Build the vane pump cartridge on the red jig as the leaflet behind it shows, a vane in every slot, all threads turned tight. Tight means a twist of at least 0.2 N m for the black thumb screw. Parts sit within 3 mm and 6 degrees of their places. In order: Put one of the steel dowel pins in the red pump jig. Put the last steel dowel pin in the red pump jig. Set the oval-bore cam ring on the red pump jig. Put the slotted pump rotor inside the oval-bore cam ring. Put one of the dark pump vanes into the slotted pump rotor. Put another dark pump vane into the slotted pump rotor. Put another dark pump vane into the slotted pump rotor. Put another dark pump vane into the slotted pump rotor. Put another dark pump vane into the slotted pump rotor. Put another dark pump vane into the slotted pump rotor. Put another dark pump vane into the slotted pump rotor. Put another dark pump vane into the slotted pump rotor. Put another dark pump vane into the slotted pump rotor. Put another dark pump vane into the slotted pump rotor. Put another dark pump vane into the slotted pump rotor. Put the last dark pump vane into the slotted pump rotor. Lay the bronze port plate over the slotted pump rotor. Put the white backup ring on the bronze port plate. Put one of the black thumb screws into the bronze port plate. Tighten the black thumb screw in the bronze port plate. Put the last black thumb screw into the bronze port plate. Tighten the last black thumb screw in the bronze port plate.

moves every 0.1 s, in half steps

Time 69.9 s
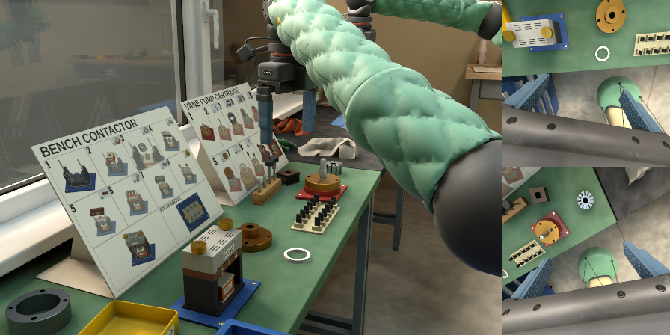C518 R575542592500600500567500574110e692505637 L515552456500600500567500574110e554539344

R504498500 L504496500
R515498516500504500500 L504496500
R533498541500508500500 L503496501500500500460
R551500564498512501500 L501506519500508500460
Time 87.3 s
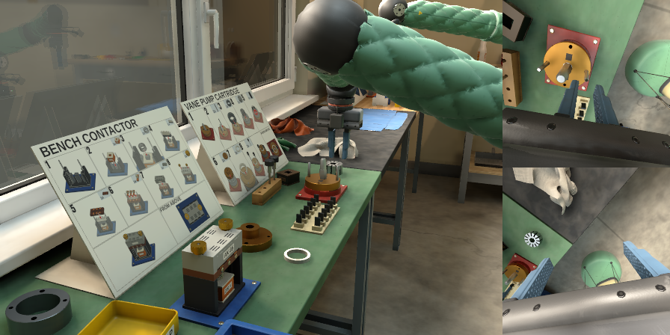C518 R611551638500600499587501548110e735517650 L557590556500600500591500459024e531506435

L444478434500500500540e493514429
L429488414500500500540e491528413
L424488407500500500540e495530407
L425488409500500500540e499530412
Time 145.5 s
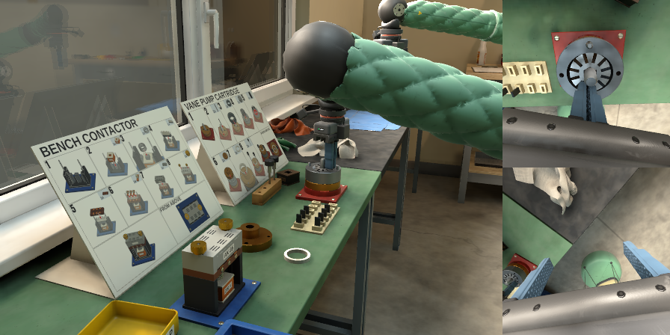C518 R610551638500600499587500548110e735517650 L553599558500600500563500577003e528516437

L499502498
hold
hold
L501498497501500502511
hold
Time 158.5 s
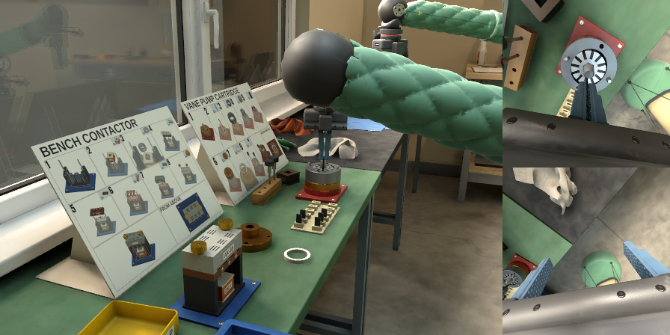C518 R610552638500600499588500548110e735517650 L548592556499600500599501484003e527518433

hold
hold
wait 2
L502498499
L502500499
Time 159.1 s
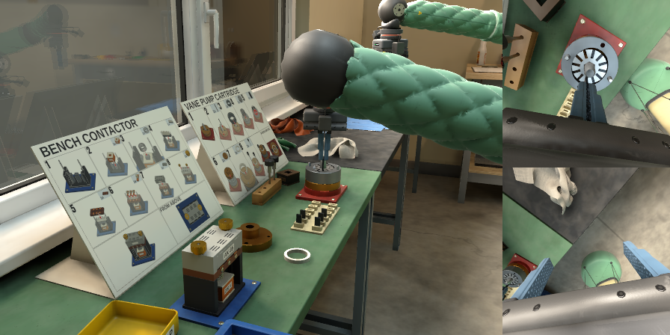C518 R610551638500600499587500548110e735517650 L547592556499600500599501484003e526518432

L501504497
L501508497
L501508497
L501508497
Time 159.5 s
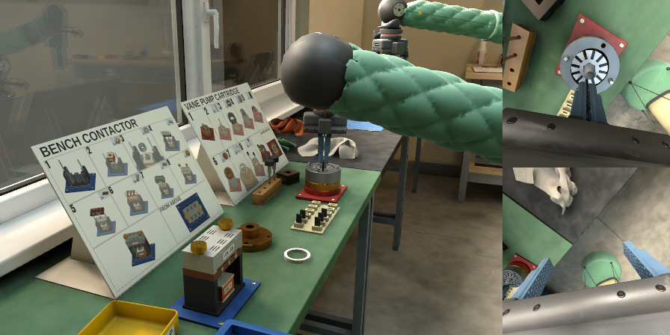C518 R610551638500600499587500548110e735517650 L547594556499600500599501484003e526519432

L501508497
L501508497
L501506497
L502508499
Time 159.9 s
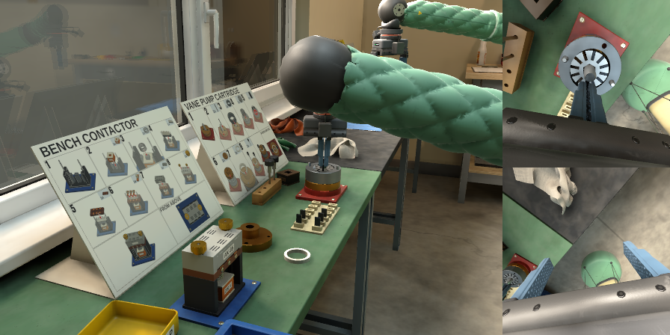C518 R610551638500600499587500548110e735517650 L547596556499600500599501484003e526521432

L502508499
L501508497
L499508498
L499508498e499506513
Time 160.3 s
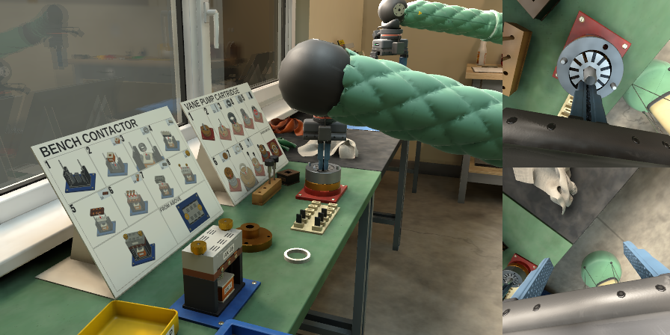C518 R610551638500600499587500548110e735517650 L547599556500600500599500484003e525522433

hold
hold
L502498499
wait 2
L501498497
L501498497500500500511
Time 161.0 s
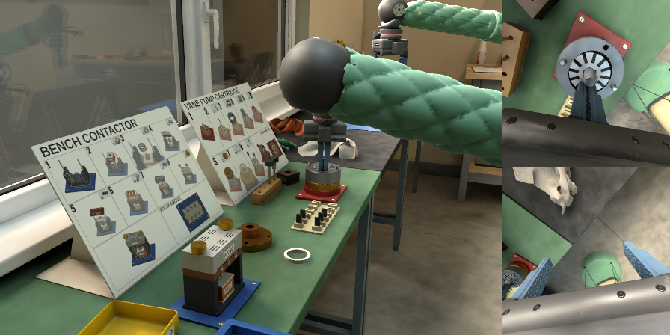C518 R610551638500600499587500548110e735517650 L547599556499600500599501484003e526521433

hold
hold
hold
L500490494500496500500
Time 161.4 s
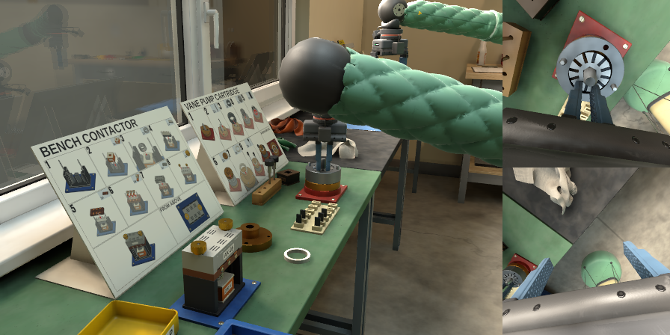C518 R610551638500600499587500548110e735517650 L547599556500600500599500484014e526521433

L499476486500488500500
L497474460500468500500
L493486428500440500500e503494436
L489502401500418500500e505502414
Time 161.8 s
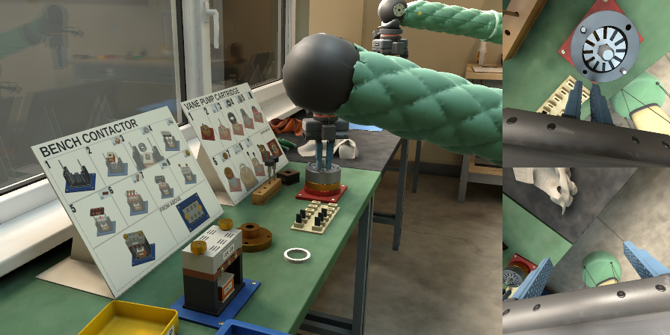C518 R610551638500600499587501548110e735517650 L546596544499600500598501518014e526520424

L487512391500408500500e505512405
L486520394500408500500e507522405
L486526394500408500500e512526405
L490534405499416498500e512530416
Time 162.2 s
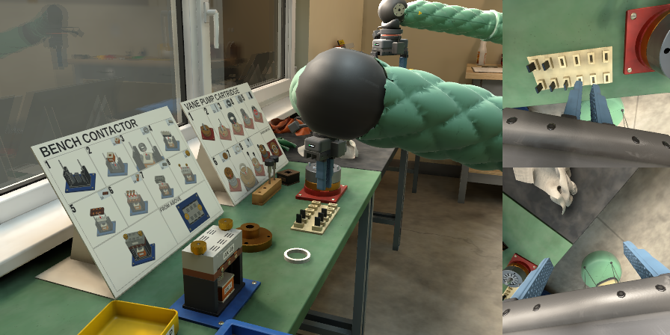C518 R610551637500600499588500548110e735517650 L543602521500600500564500577014e529523400

L494534425500434500500e509530436
L496536452500456500500e504526466
L498536479e497518497
L502526495498496501500
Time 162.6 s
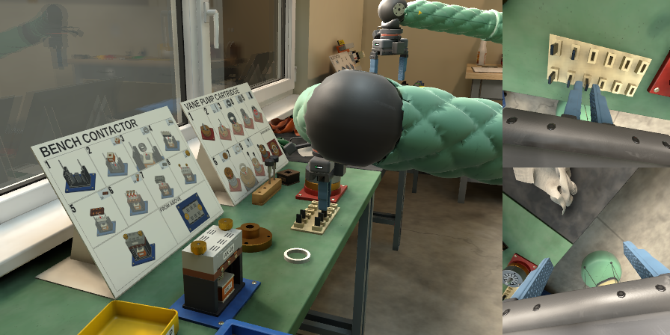C518 R610551637500600500588500548110e735517650 L542610512500600500541500591014e531529389

hold
L503498501500500500500
hold
hold
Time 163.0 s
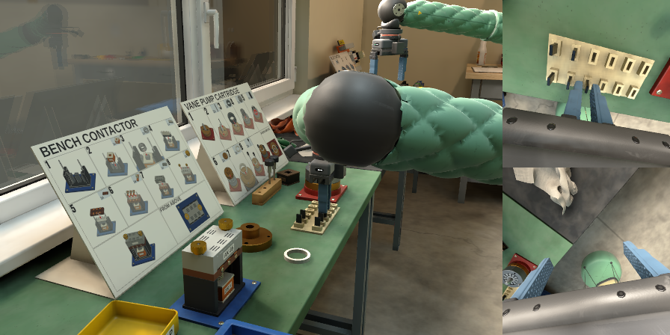C518 R610551637500600500587500548110e735517650 L542611512500600500541500591014e530529389

hold
hold
L505496502
hold
hold
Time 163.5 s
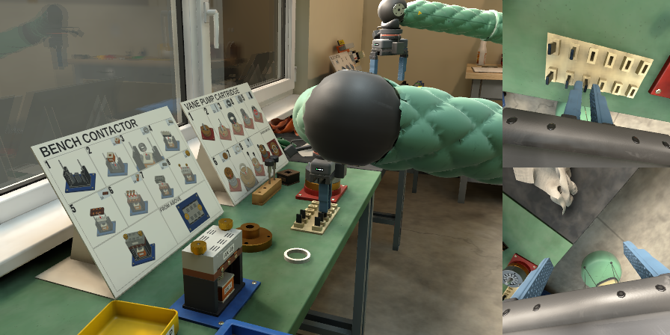C518 R610551637500600500587500548110e735517650 L542611513500600500541500591014e530529390

hold
L502496499500500500486
hold
hold
hold
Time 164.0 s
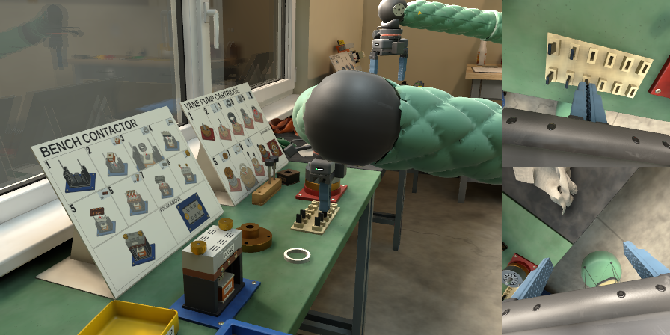C518 R610551637500600500587500548110e735517650 L542611513500600500541500591003e530529390

L502482499
L501454502500502500500
L501428514500518500500
L506412536500544500500e497462542
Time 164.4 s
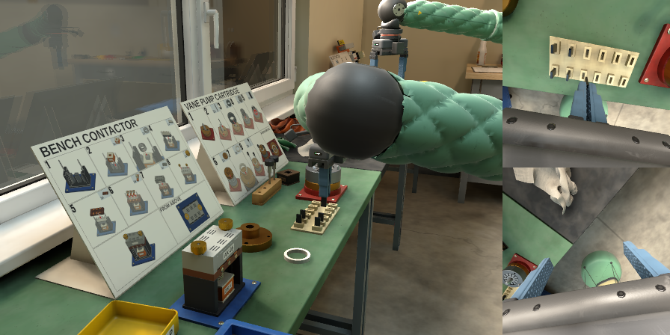C518 R610551637500600500588500548110e735517650 L542600515500600500551500586003e531527390

L506420558500568500500e493458563
L507440571500582500500e489468580
L507460577500590500500e485480588
L505476578501594502500e484490590
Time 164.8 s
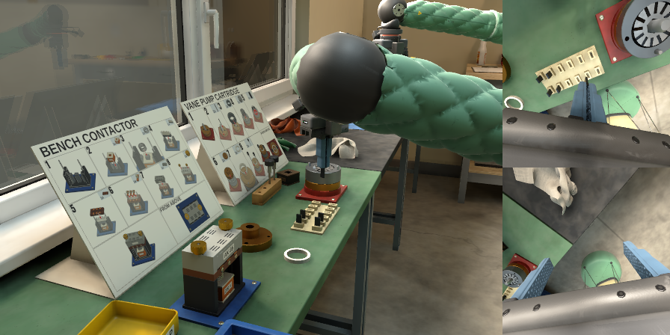C518 R610552638500600499587500548110e735517650 L543588531500600500592500539003e529519404

L506484579501596502500e484498590
L507494577500594500500e486504589
L507500577500594500500e488508589
L506508575502592499500e489516586
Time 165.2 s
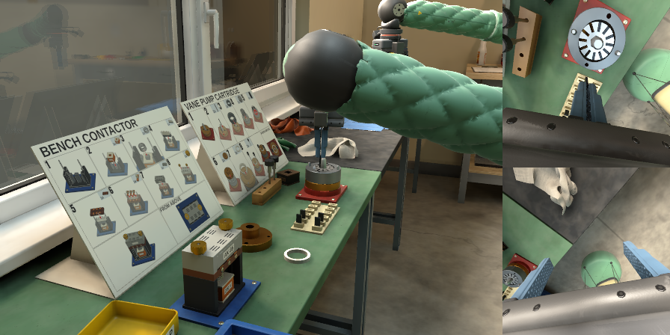C518 R610551638500600499587500548110e735517650 L544588549500600499595500468003e527518422

L505514562502578499500e490522573
L504520543503556501500e492522555
L503516523501532502500
L500506506
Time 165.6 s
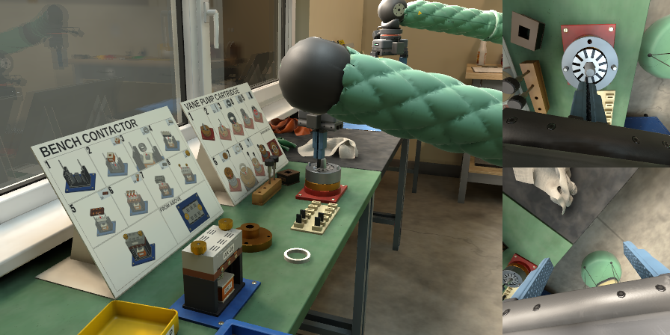C518 R610551638500600499587500548110e735517650 L545592557500600499577500437003e526521433

L502500499
L503498497502500499500
hold
hold
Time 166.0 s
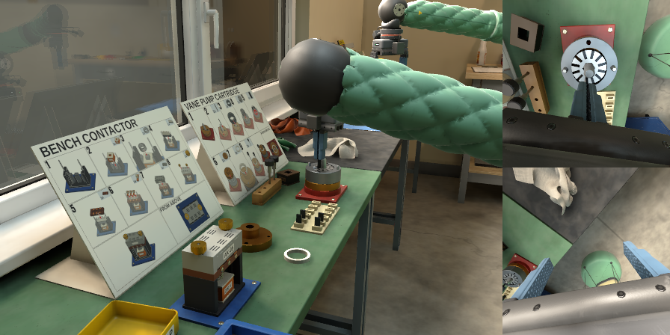C518 R610551638500600499588500548110e735517650 L545592557500600500577500436003e525522433

hold
L499496498
L499496496
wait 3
L501498497
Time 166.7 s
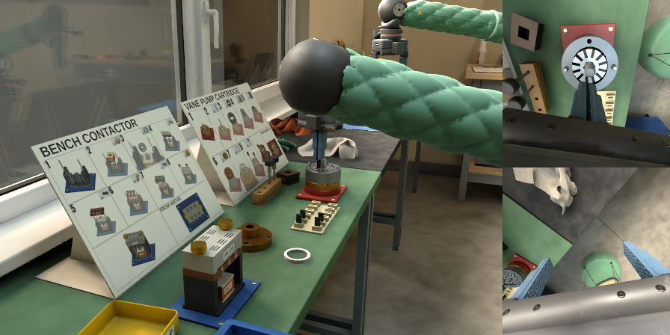C518 R610551638500600499587500548110e735517650 L544592557500600500577500436003e525522432

L501500497
L501502497
L501506497
L501508497
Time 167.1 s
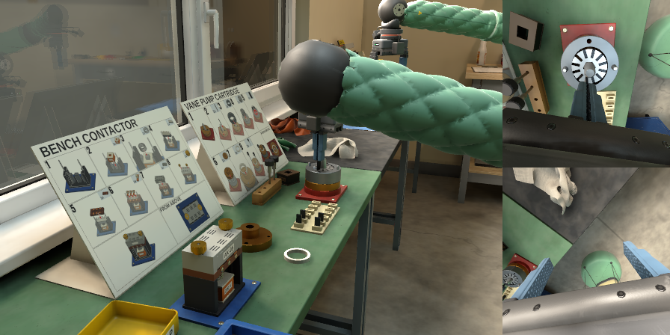C518 R610551638500600499587500548110e735517650 L545593557500600500577500437003e525522432

L501508497
L501508497
L501508497
L502508499
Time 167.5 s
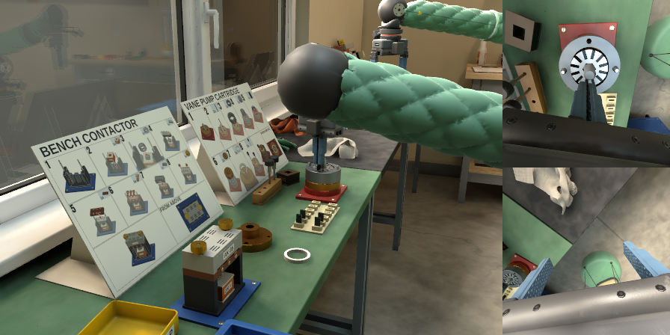C518 R610551638500600499587500548110e735517650 L545595557500600500577500437003e525523432

L502508499
L499508498
L499508498
L501508497
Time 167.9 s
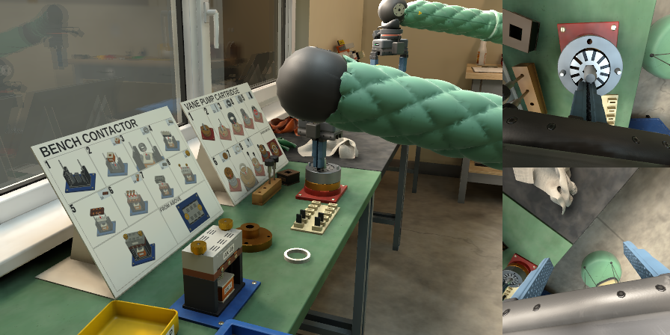C518 R610551638500600499587500548110e735517650 L544598557500600500577500437003e525525433

L502508499
L502506499
hold
hold
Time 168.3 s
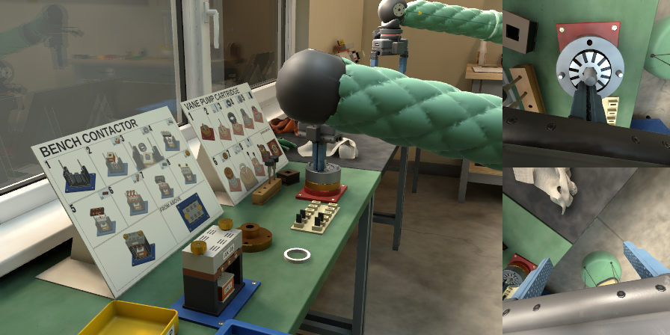C518 R610551638500600499587500548110e735517650 L545599557500600500577500437003e524525433

L501498497500500500511
hold
hold
hold
